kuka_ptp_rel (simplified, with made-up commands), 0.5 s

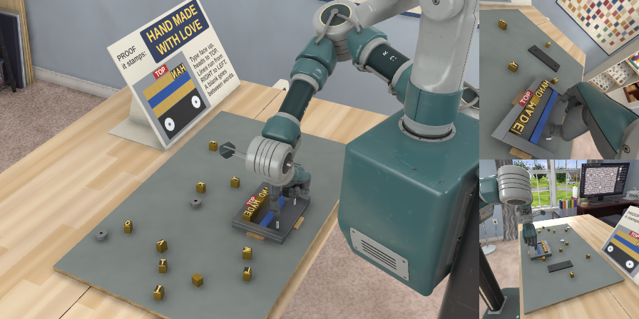R joints 100 15 -119 124 -97 101 0, 372 -56 56, 1 -1 -100, 31 -95 1, 25, tips 15 19 124, 16 74 126, 6 43 74, -10 40 66, -22 39 59. Torso joints 751. Camera -283 707 885, 59 -57 -58, -70 -72 0

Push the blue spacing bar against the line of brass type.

PTP_REL {A1 -1.71, A2 -0.15, A3 -1.59, A4 -0.56, A5 -2.16, A6 -0.85, A7 0.53}
GRIP(24.7)
